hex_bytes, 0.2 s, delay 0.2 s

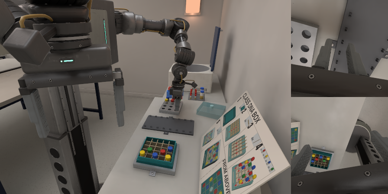R -106 150 248, 0 100 0, -98 0 -22, 110. L 168 449 891, 0 100 0, -27 0 -96, 28. Base. Camera 1391, -1 39 92, 100 3 0

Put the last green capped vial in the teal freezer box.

8008008008008008000007ED528805800800800BEF800800800
